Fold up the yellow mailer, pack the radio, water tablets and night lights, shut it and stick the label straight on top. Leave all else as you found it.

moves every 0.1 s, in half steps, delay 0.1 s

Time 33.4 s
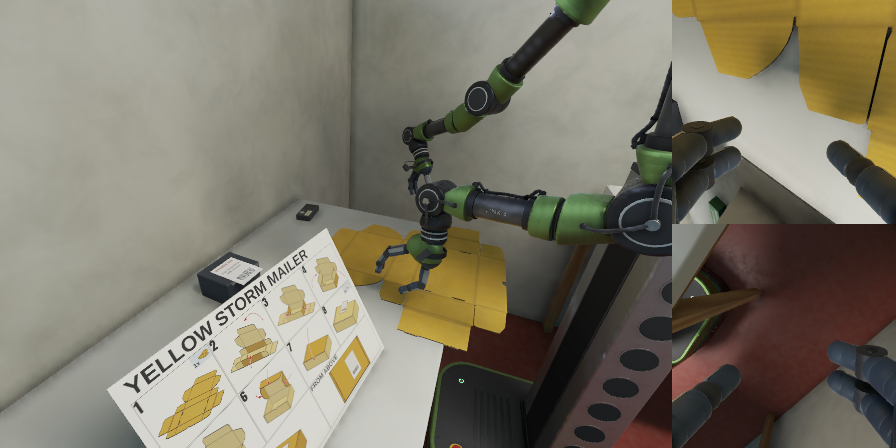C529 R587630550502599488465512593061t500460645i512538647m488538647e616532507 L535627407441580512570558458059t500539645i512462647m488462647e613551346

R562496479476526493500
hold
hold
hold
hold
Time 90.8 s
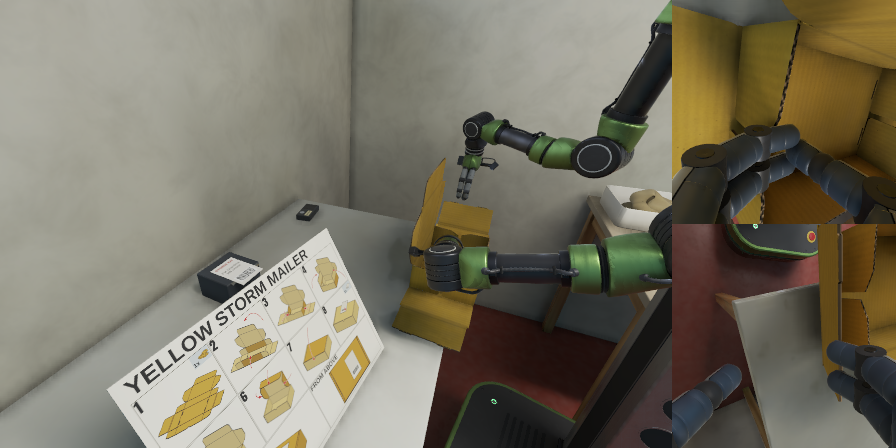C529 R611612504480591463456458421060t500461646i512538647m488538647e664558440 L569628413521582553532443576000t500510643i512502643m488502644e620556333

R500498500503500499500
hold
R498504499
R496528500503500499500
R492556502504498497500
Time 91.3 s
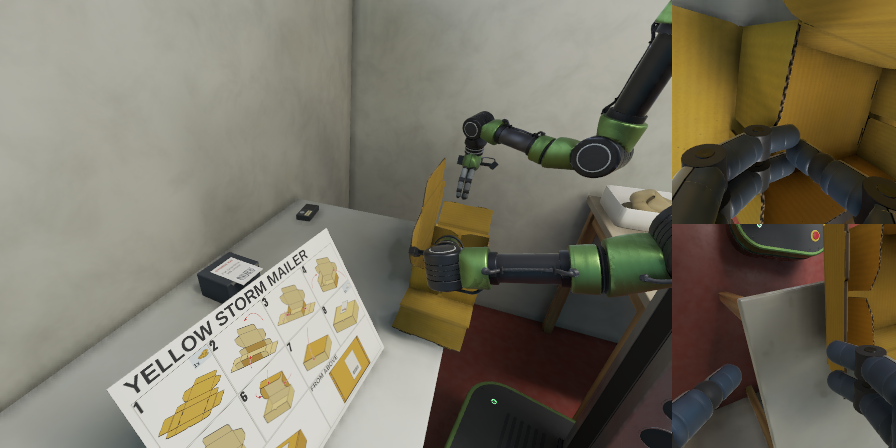C529 R611612505480591464456459420060t500461646i512538647m488538647e663558440 L569628413521582553532443575000t500510643i512502643m488502644e620556333

R489576503504496497500
R487578500504496497500
R474542468500498500500
R461500434495500504500
R450466407492500507500
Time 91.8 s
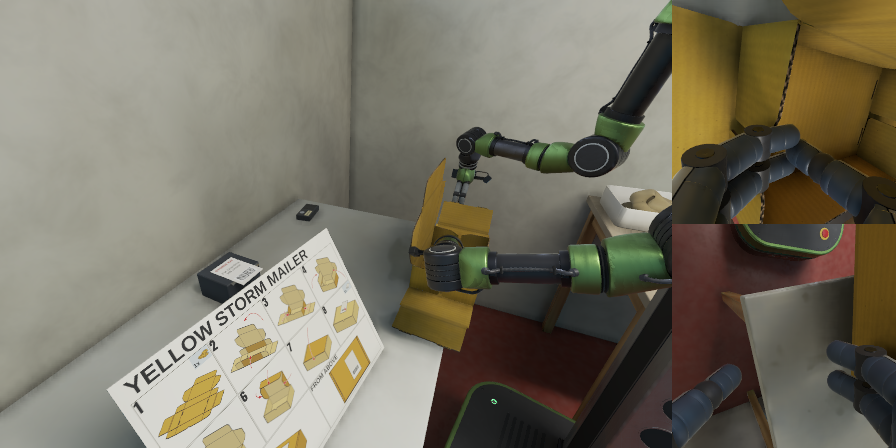C529 R608624503482592465457461419060t500461646i512538647m488538647e662557441 L569628413521582553532443576000t500510643i512502643m488502644e620556333

R446456397489500508500
R448466402487500507500
R455486410488500505500
R459500419488500505500
R460510422490500506500
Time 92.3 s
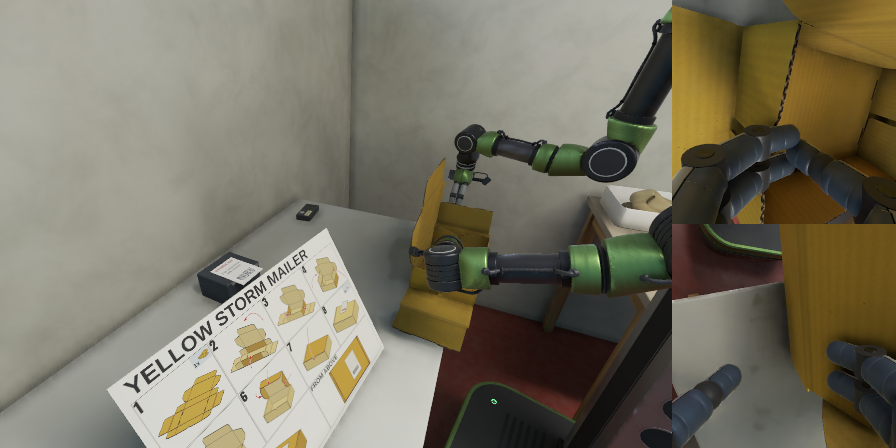C529 R597619484478589459458454422060t500461646i512538647m488538647e665558435 L569628413521582553532443575000t500510643i512502643m488502644e620556333

R460526422490500506500
R461544425490500506500
R468558440i500501500
R479562459i500502500m500501500
R490560481501500498500i500503500
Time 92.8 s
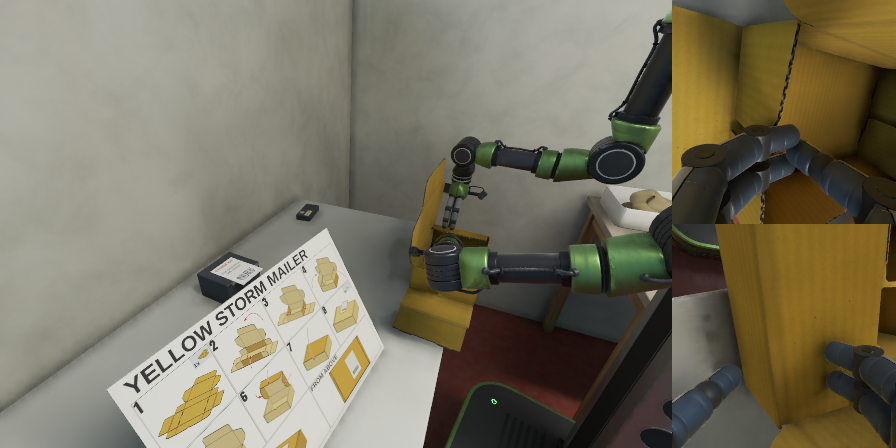C529 R590626470475585454460447425059t500461646i512536647m488538647e667558433 L569628413521582553532443576000t500510643i512502643m488502644e620556333

R498552495506500497500
R502536501
hold
hold
hold
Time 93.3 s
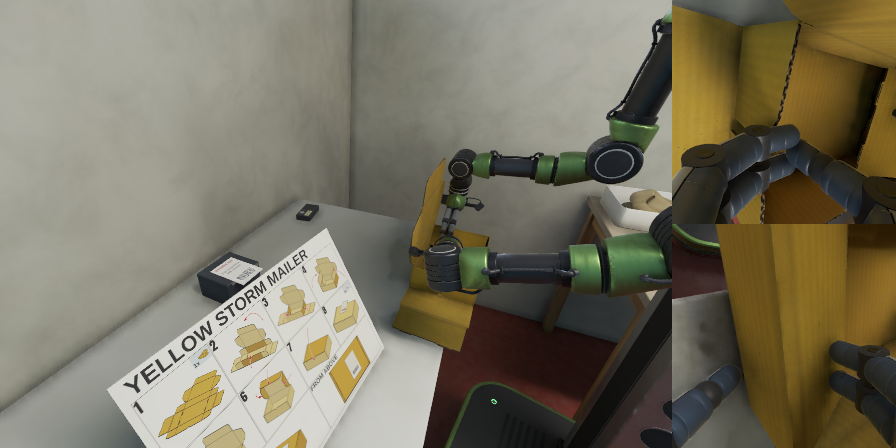C529 R589633469476586455460449424061t500461646i512539646m488539646e665558433 L569628413521582553532443575000t500510643i512502643m488502644e620556333

R501502498i500499500
hold
R501504498506500497500t500505500i500500501m500499500
R500508500514500491500i500500501m500500501
R500512500523500487500t500505500i500500501m500500501
R501514498528500485500t500505500i500500499m500499500
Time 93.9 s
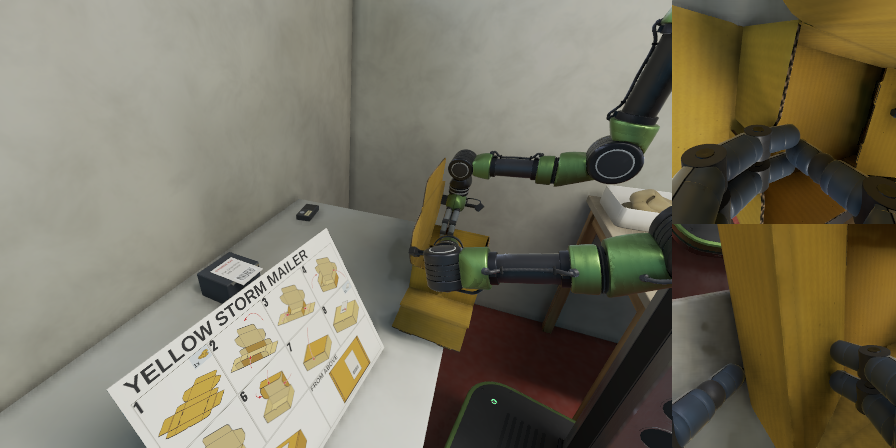C529 R589634469477588458459452423059t500464646i512540647m488539647e666558433 L569628413521582553532443575000t500510643i512502643m488502644e620556333

R501514498532500483500t500505500m500500499
R501514498534500482500t500505500
R500514500534500482500t500505500
R500512500534500482500t500505500i500500501
R498510499534500482500t500506500
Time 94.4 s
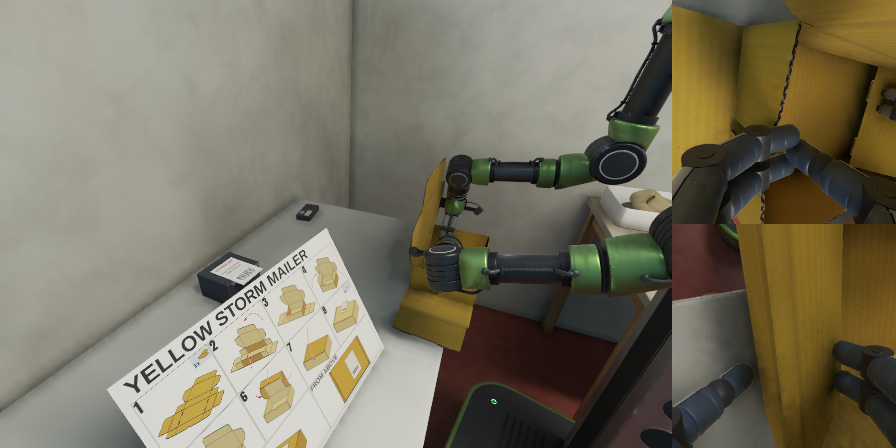C529 R590637469488596477455474415053t500471646i512541646m488541646e665558432 L569628413521582553532443575000t500510643i512502643m488502644e620556333

R499508497532500483500t500506500 Lt500499500
R501510498526500485500t500505500i500499500
R500512500520500488500t500506500i500499500
R501512503515500492500t500505500i500500499m500500501
R503510504t500506500i500501500
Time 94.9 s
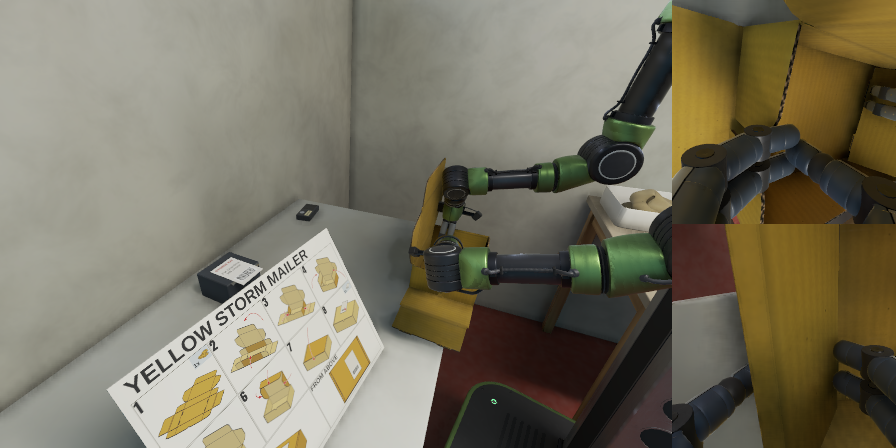C529 R590639469498600496453496412046t500479646i512542647m488541646e662558433 L569628413521582553532443575000t500510643i512502643m488502644e620556333

Rt500505498i500495500m500495500
R504504505t500514494i500486499m500485499
Rt500522488i500477496m500476496
R503500504t500523488i500478496m500478496
R502498501494500503500t500522489i500481496m500480495
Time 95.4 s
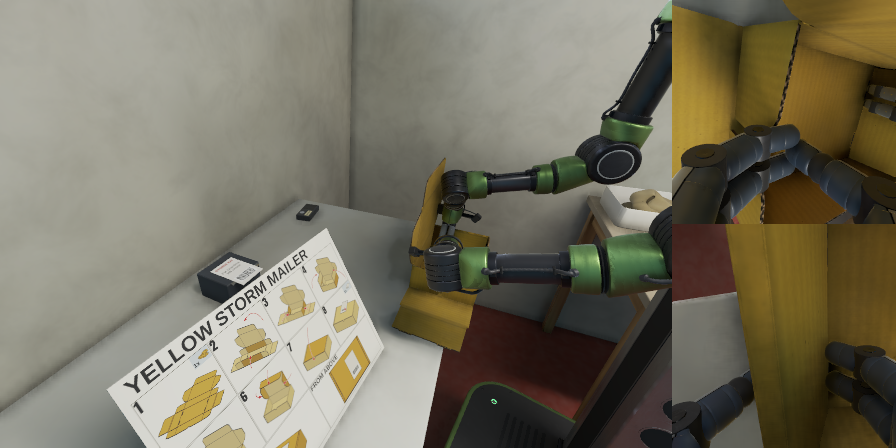C529 R590640470500600500453500412027t500489643i512533646m488532646e661558433 L569628413521582553532443575000t500510643i512502643m488502644e620556333

R503496504481500510500t500520491
R503496504471500516500t500520491
R503496504465500520500t500519491i500484496m500482495
R503496504464500521500t500516493i500486496m500485496
R503496504462500521500t500515494
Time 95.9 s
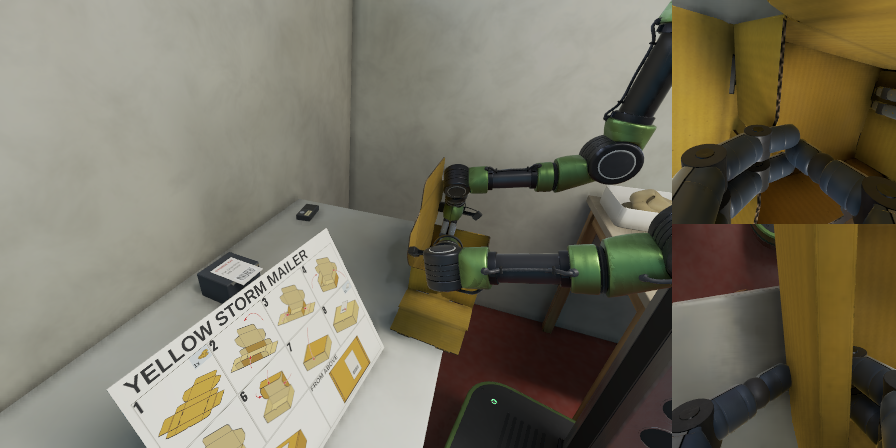C529 R591640471493599487454485413009t500498640i512524644m488524644e663558433 L569628413521582553532443575000t500510643i512502643m488501644e620556333

R503496504462500521500i500487497m500485496
R503498504462500521500t500513494i500486496m500484495
R502496505468500517500t500515493
R502494505477500513500t500517491m500486495
R501494503
